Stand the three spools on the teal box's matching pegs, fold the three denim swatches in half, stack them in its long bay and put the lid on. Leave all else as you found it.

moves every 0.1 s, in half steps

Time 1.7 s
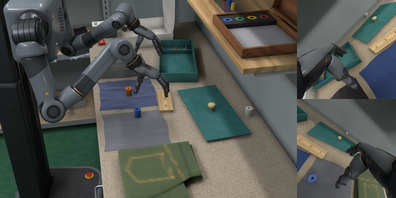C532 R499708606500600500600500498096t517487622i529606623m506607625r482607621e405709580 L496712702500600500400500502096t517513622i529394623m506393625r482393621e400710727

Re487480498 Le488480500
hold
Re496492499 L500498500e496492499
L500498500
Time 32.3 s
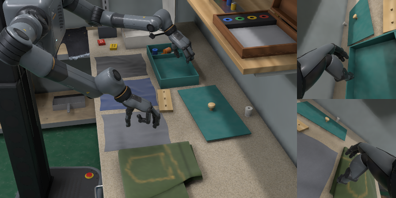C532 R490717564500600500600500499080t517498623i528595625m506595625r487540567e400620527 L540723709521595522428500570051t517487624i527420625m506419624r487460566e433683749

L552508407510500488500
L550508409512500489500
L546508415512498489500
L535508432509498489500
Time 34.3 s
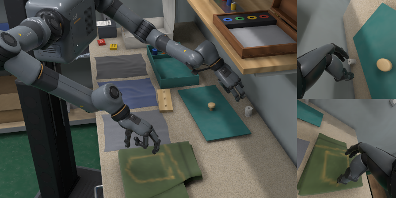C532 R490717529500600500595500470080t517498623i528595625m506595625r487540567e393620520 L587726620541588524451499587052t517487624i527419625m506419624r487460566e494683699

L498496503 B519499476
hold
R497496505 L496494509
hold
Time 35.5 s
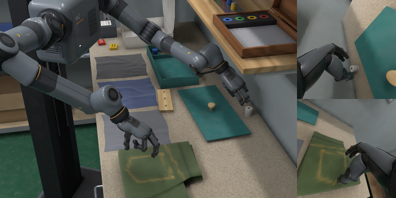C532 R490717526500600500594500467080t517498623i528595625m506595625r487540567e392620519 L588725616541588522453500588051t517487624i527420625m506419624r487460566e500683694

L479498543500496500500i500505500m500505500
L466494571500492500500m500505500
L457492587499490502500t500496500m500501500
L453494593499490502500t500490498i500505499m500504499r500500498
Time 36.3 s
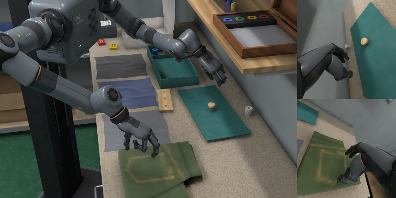C532 R490717526500600500594500467080t517498623i528595625m506595625r487540567e392620519 L569723653537589526442500581039t517481623i526425625m506425624r487460567e482689725

L451494597501490503500
L452494595499490502500
L453494596499490502500
L455496597502488501500
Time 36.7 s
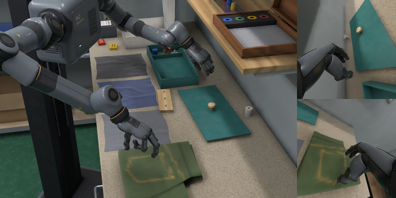C532 R490717526500600500594500467080t517498623i528595625m506595625r487540567e392620519 L559721674534590528436501577040t517481623i526425625m506425624r487460567e467686742

L458498597502488501500
L460498598499490502500
L460498598499490502500
L460500601502490501500
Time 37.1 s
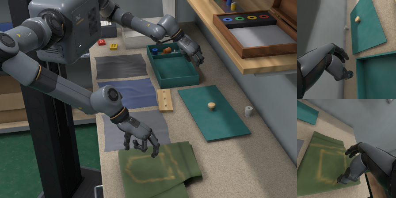C532 R490717526500600500594500467080t517498623i528595625m506595625r487540567e392620519 L551721693532590529431501572040t517481623i526425625m506425624r487460567e450678753

L460502601502490501500
L463502600501490503500
L465500601499490502500
L465502601500490500500
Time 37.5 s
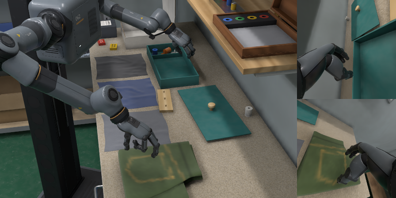C532 R490717526500600500594500467080t517498623i528595625m506595625r487540567e392620519 L542721715529591531426501567040t517481623i526425625m506425624r487460567e433668760

L463502600502488501500
L463502600501488503500
L465502601499490502500
L465502601500490500500e447466496
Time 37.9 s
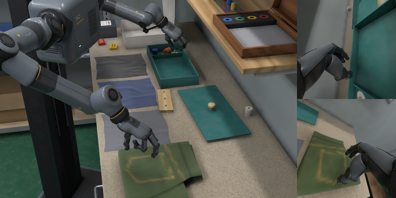C532 R490717526500600500594500467080t517498623i528595625m506595625r487540567e392620519 L533722741525591533420500560040t517481623i526425625m506425624r487460567e420658761

L465502601502490501500e446496484
L463502603502490501500e450516474
L466502600500490500500e457526471
L467512593499490502500e468540469
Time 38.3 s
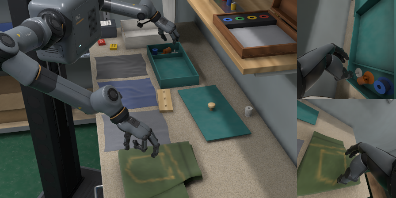C532 R490717526500600500594500467080t517498623i528595625m506595625r487540567e392620519 L525722763523591534416501554040t517481623i526425625m506425624r487460567e409659756

L472522580499490502500e480554465
L483534548e492552468
L491540521502498501500e502536479
L498526506
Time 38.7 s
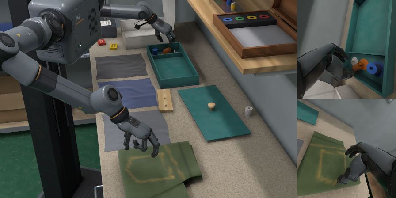C532 R490717526500600500594500467080t517498623i528595625m506595625r487540567e392620519 L521730772521591535414500551040t517481623i526425625m506425624r487460567e406669750

L500508500
hold
hold
hold
hold
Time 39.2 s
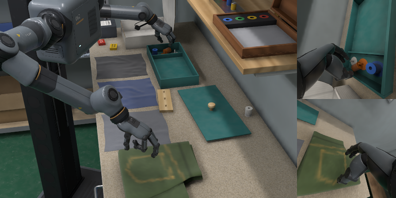C532 R490717526500600500594500467080t517498623i528595625m506595625r487540567e392620519 L521730772521591535414500551040t517481623i526425625m506425624r487460567e407670750

L502512497
L502524494
L502528494
L501528496500502500500
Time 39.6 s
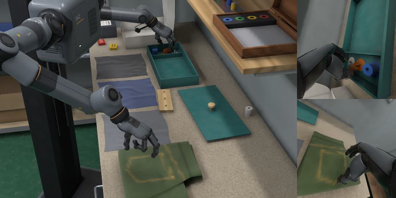C532 R490717526500600500594500467080t517498623i528595625m506595625r487540567e392620519 L521734771521591535414500551040t517481623i526425625m506425624r487460567e407672749

L501526498
L500526500
L500526500
L500524500t500497500i500503500m500502500
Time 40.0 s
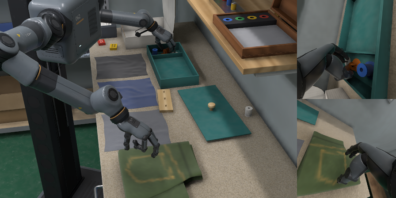C532 R490717526500600500594500467080t517498623i528595625m506595625r487540567e392620519 L522739771521591535414500552040t517481623i526425625m506425624r487460567e409674749

L502514501i500501500m500501500
L503504502t500493499i500503499m500503499r500500498
L505500503t500496500i500504500m500504500r500501500
L504500505t500497500m500504500r500500501
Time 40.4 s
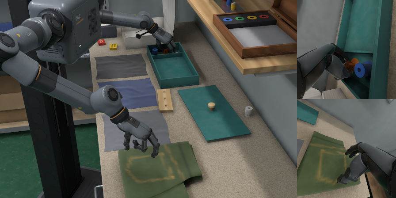C532 R490717526500600500594500467080t517498623i528595625m506595625r487540567e392620519 L522742771521591535414500552033t517477623i526428624m506427624r487460566e410674749

Lt500498501i500503501m500504501r500500501
L502498501t500497500i500504500m500504500
Lt500499500i500505500m500499500
Lt500501500i499506500
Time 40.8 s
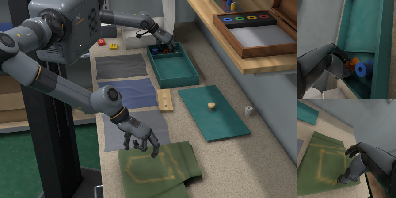C532 R490717526500600500594500467080t517498623i528595625m506595625r487540567e392620519 L523742771521591535414500552027t517475624i525432625m506431625r487460567e410674749

Lt500497499i500501499m500502499
Lt500491498i500502499m500505499r500500498
Lt501485496i500504498m500507498r500500497
Lt501486497i500506499r500500497
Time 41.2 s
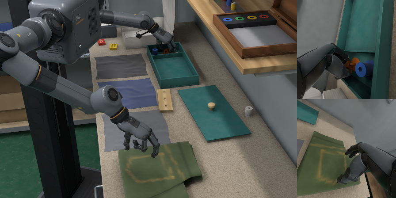C532 R490717526500600500594500467080t517498623i528595625m506595625r487540567e392620519 L523742772521591535414500552025t517474623i525433624m506432624r487460565e410674749

L500498500t501488497m500506498r500500497
L500486500r500500497
L500472500i499507498r500500497
L500462500r500500497
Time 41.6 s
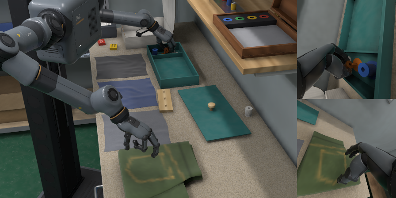C532 R490717526500600500594500467080t517498623i528595625m506595625r487540567e392620519 L523739772521591535414500552024t517473623i525433625m506432624r487460561e409673749

L498456499
L501452498r500499497
L501454498
L500460500
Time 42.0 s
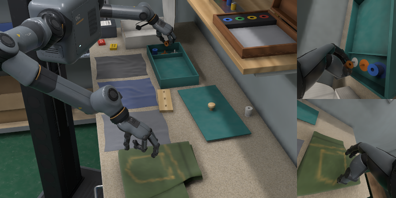C532 R490717526500600500594500467080t517498623i528595625m506595625r487540567e392620519 L523730771521591535414500551024t517473623i525433624m506433624r487459558e408669751

L499468502r500499499
L500482500
hold
hold
hold
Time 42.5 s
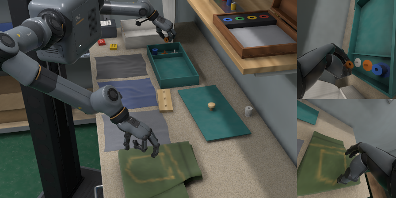C532 R490717526500600500594500467080t517498623i528595625m506595625r487540567e392620519 L523724771521591535414500552024t517473623i525433624m506433624r487458557e407667752

L503500492495496504500
L505500482487494508500
L509498472481490511500
L511498464476486515500
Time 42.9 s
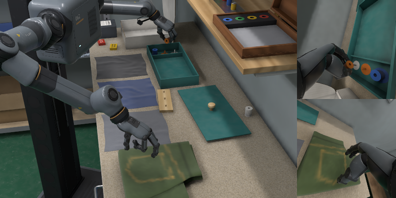C532 R490717526500600500594500467080t517498623i528595625m506595625r487540567e392620519 L523724768514595528412499547024t517473623i525433624m506433624r487458557e410668753

L512500460473486518500
L512500460472486517500
L511500462471486515500
L509500461471484515500
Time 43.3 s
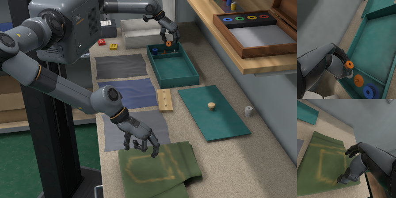C532 R490717526500600500594500467080t517498623i528595625m506595625r487540567e392620519 L525725758500600508408497538024t517473623i525433624m506433624r487458557e416669755

L509500461471484515500
L511500462470484514500
L511500462468484512500
L509500461469484511500
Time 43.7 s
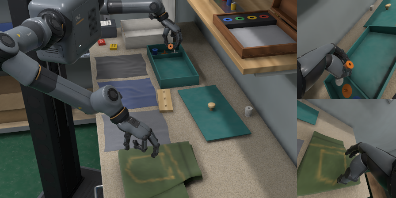C532 R490717526500600500594500467080t517498623i528595625m506595625r487540567e392620519 L527725749490598484404494527024t517473623i525433624m506433624r487458557e421672755

L508502462469484511500
L508504462469484511500
L509504461470484509500
L508502462468484508500
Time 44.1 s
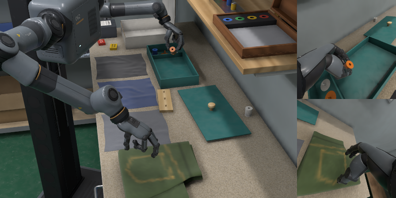C532 R490717526500600500594500467080t517498623i528595625m506595625r487540567e392620519 L529725739486591460402492517024t517473623i525433624m506433624r487458557e424676753

L508502462467484507500
L506504461467482507500
L508504459468482505500
L506504461468482505500
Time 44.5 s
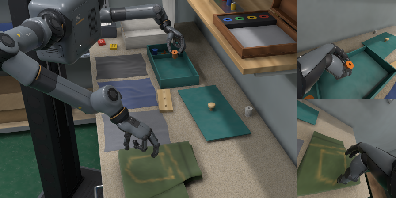C532 R490717526500600500594500467080t517498623i528595625m506595625r487540567e392620519 L531725729488577437401490506024t517473623i525433624m506433624r487458557e424681749

L506504461469482504500
L506504461469484504500
L506506461470484502500
L505510467473484501500
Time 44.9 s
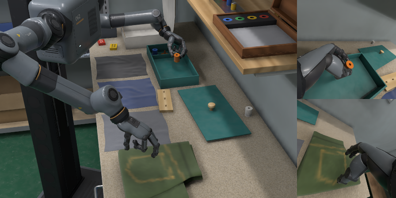C532 R490717526500600500594500467080t517498623i528595625m506595625r487540567e392620519 L533726720495560420401487496024t517473623i525433624m506433624r487458557e423687743

L502526475480488501500t502489497r500499499
L500546486488494500500
L501554496
L500552500
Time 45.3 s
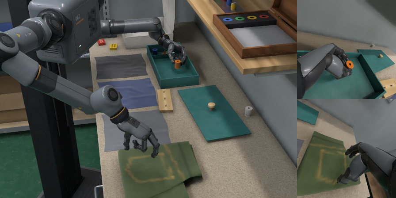C532 R490717526500600500594500467080t517498623i528595625m506595625r487540567e392620519 L533734716500551414401486492024t518473623i525433624m506433624r486457556e423692738

L500540500
L500528500t501492499i500505499m500504499
L500514500t500497500i500502500m500501500
Lt500501500i500499500m500499500
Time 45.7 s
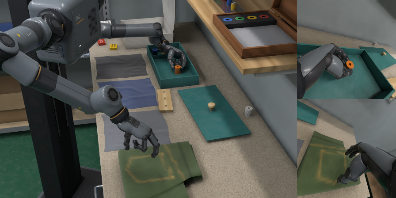C532 R490717526500600500594500467080t517498623i528595625m506595625r487540567e392620519 L533740716500551414401487492025t518474623i525433625m506433624r486457556e424693737

Li500498500m500498500
Lt500501500i500498500m500498500
L500500500t500502500i500497500m500497500
Lt500506500i501494500m500494500r500501502
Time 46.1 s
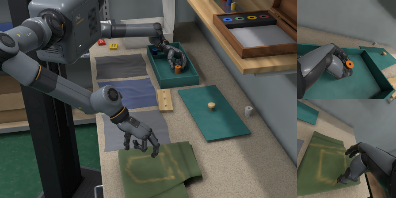C532 R490717526500600500594500467080t517498623i528595625m506595625r487540567e392620519 L533740716500551414401486492028t518475623i526431625m506431624r486457556e424693737

Lt499511500i501489500m500489500r500501505
Lt499510500r500501505
Lr500501505
Lr500501505
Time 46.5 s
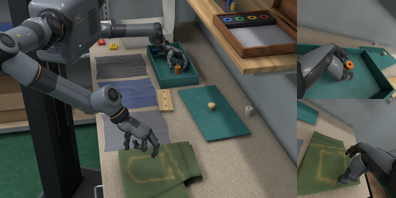C532 R490717526500600500594500467080t517498623i528595625m506595625r487540567e392620519 L533740716500551414401486492050t517486623i527420625m506420624r487459562e424693737

Li500499500r500501505
Lm500499500
Lm500499501
hold
hold
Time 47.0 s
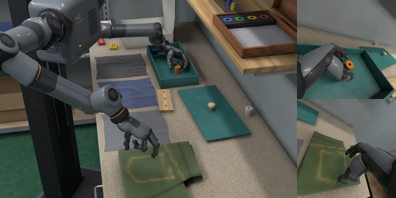C532 R490717526500600500594500467080t517498623i528595625m506595625r487540567e392620519 L533740716500551414401486492052t517487623i527419625m506419625r487460567e424693737

L501498498507502500500
L499494497514504500500
L501492496523506498500m500500499
L501490496531510496500
